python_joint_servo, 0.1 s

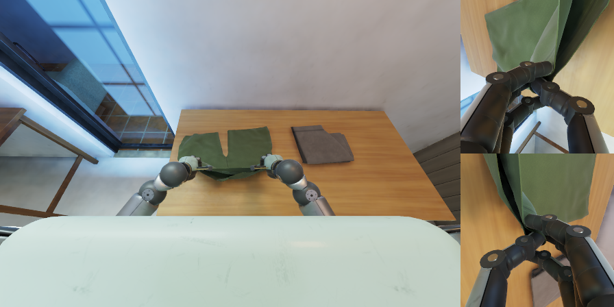R joints -18 21 -18 134 -8 -79 30, 425 -165 171, 53 5 -85, 84 10 53, 0, tips 0 0 142, 23 -5 142, 0 13 149, -23 -12 140. L joints -14 29 -26 135 -10 -80 45, 418 158 172, 53 -4 -85, -85 4 -53, 0, tips 0 2 143, 23 7 141, 0 -11 150, -23 9 140. Torso joints 884. Base. Head 0 60. Camera 120 0 798, 50 0 -87, 0 -100 0
right.servo_j([-0.315, 0.367, -0.319, 2.342, -0.146, -1.387, 0.530])
right.gripper.move(0.000)
right.move_thumb(0.000, 0.000, 0.142)
right.move_index(0.023, -0.005, 0.142)
right.move_middle(0.000, 0.013, 0.149)
right.move_ring(-0.023, -0.012, 0.140)
left.servo_j([-0.243, 0.514, -0.447, 2.354, -0.170, -1.403, 0.793])
left.gripper.move(0.000)
left.move_thumb(0.000, 0.002, 0.143)
left.move_index(0.023, 0.007, 0.141)
left.move_middle(0.000, -0.011, 0.150)
left.move_ring(-0.023, 0.009, 0.140)
torso.move(0.884)
base.move(0.000, 0.000, 0.000)
head.move(0.000, 1.048)

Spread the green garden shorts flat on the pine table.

right.servo_j([-0.316, 0.368, -0.319, 2.344, -0.146, -1.387, 0.530])
right.move_thumb(0.000, 0.018, 0.130)
right.move_index(0.023, -0.008, 0.140)
right.move_middle(0.000, -0.010, 0.139)
right.move_ring(-0.023, -0.013, 0.140)
left.servo_j([-0.244, 0.517, -0.447, 2.355, -0.170, -1.403, 0.794])
left.move_thumb(0.000, -0.019, 0.130)
left.move_index(0.023, 0.011, 0.139)
left.move_middle(0.000, 0.013, 0.138)
left.move_ring(-0.023, 0.010, 0.139)
head.move(0.000, 1.045)
